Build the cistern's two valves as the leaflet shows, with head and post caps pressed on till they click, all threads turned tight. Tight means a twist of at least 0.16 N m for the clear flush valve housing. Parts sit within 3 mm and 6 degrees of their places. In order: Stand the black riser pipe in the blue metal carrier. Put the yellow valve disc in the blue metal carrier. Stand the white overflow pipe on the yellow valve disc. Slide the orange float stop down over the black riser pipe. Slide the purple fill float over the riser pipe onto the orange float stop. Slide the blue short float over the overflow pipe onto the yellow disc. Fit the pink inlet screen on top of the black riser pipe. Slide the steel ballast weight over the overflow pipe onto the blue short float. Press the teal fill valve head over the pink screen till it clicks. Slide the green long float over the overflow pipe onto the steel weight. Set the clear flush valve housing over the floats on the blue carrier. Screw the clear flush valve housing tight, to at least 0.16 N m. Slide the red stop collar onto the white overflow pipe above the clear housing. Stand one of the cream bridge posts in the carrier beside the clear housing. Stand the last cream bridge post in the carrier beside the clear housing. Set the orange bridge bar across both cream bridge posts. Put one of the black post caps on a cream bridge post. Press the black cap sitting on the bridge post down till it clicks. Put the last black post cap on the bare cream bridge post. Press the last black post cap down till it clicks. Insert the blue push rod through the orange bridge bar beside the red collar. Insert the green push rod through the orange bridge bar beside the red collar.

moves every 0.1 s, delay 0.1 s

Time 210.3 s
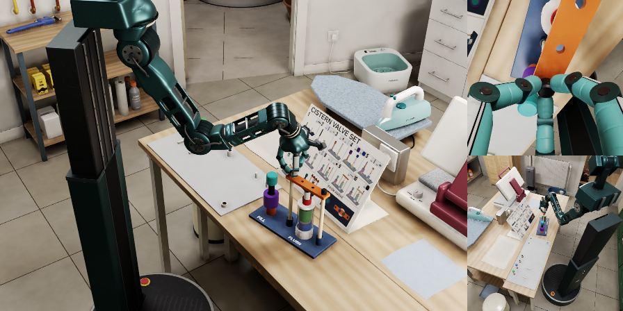C535 R542795644500600499417499444012t500487652i513508652m487507652e468764648

R500500500
hold
Rt500508496i488493493m512494493
Rt500503499i496498498m504498498
Rt500499500i501500500m499500500
Rt500499500i501501500
Rt500498500i501501500m499501500
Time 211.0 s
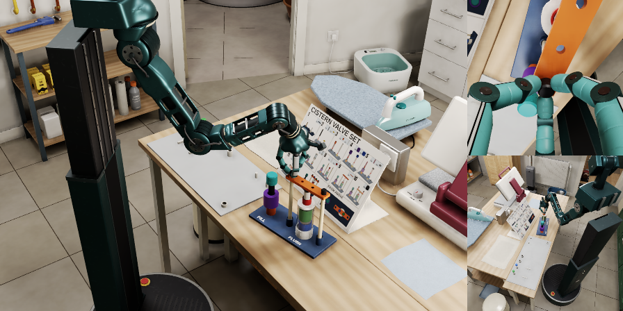C535 R542795644500600499417499444014t500486652i514508652m486508652e468764648

Ri501501500m499501500
Rt500498500
hold
R500499500t500498500
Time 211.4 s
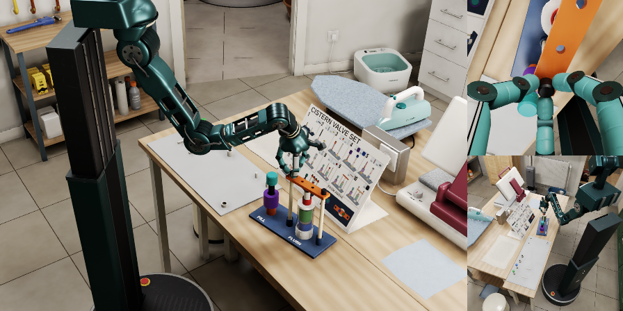C535 R542795644500600499417499444018t500484652i516509652m485509652e468764648

R500496500
R500493499501500500500t500502500i498499500m502499500
R499492499t500504500i496498500m504498500
R499492499t500504500
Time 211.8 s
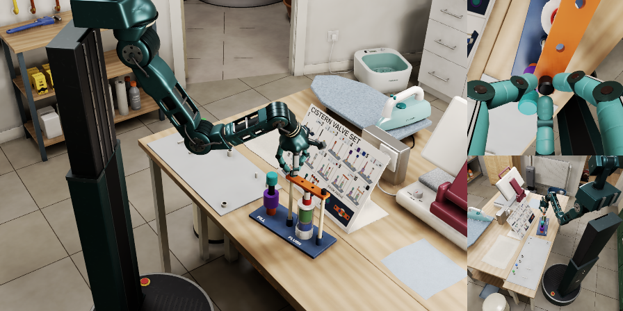C535 R542793644500600499417500444019t500482652i516509652m485509652e469763647

Rt500504500i496498500m504498500
Rt500504500i496498500m504498500
R500503500t500504500i496498500m504498500
R500507500t500504500i496498500m504498500
